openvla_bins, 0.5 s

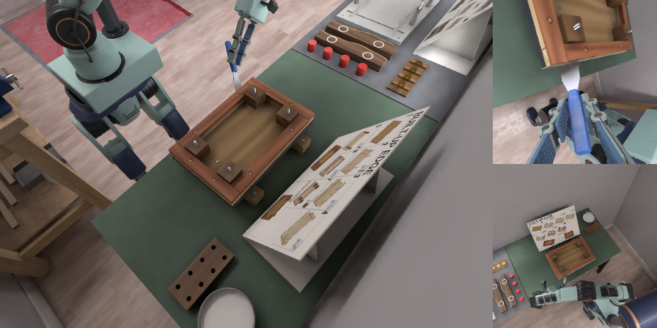R -34 -344 866, -35 86 38, -51 17 -85, 25. Base. Camera 706, -5 -49 -87

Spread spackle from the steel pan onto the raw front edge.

155 100 141 127 129 126 0 128 128 128
